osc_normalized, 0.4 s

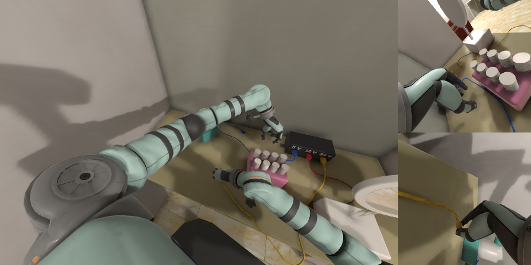R 370 151 847, 57 30 -77, -45 89 2, 0, tips 12 30 104, 13 47 106, 6 38 53. L 581 34 921, -7 0 -100, -8 100 1, 18, tips 12 -18 105, 13 -61 105, 6 -36 62. Base. Head 35 42. Camera 119 49 1385, 53 43 -73, 57 -82 -6

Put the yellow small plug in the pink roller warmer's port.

[-0.075, -0.345, 0.001, -0.015, -0.012, -0.152, 1.00, 0.008, 0.065, -0.057, 0.013, -0.065, -0.057, 0.000, 0.000, 0.000, -0.062, -0.012, -0.246, -0.018, 0.148, -0.046, 0.54, 0.000, 0.000, 0.000, 0.000, 0.000, 0.000, 0.000, 0.000, 0.000, 0.000, 0.000, 0.000, 0.000, 0.000]
